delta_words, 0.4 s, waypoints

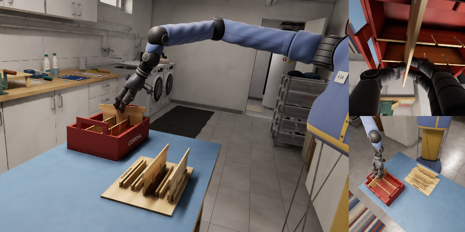R -213 320 1129, -46 89 7, -25 -5 -97, 0, tips 0 -12 176, 15 10 178, -15 10 178. Camera 1330, 3 29 96, 99 -10 0

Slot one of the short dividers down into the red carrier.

R left 3 up 19 away 1 tipaway 3 tipleft 8t500519490i500483493m500485493
